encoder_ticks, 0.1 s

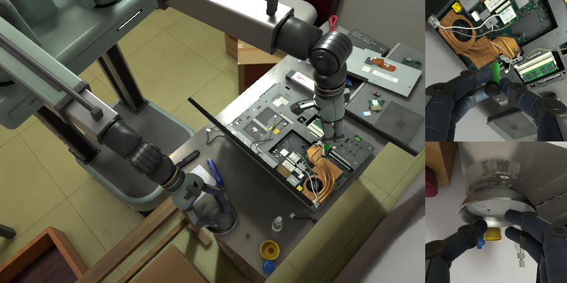R joints -3 69 73 9 -24 -103, 681 -124 36, 70 10 -71, -15 99 -1, 20, tips 0 -19 146, 12 18 147, -12 18 147. L joints 1 89 270 0 -77 -47, 793 183 139, 22 0 -98, -68 72 -15, 7, tips 0 11 145, 12 -12 146, -12 -13 146. Torso joints 636. Camera 864 -259 828, -36 32 -87, 78 62 -10
2017,2833,73,2152,1772,879,20,0,-19,146,12,18,147,-12,18,147,2059,3064,270,2048,1175,1518,7,0,11,145,12,-12,146,-12,-13,146,636

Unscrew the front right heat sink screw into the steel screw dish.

2017,2833,73,2152,1772,879,20,0,-19,146,12,19,147,-12,18,147,2055,3065,272,2046,1174,1074,0,0,-4,138,12,-1,142,-12,-1,142,636
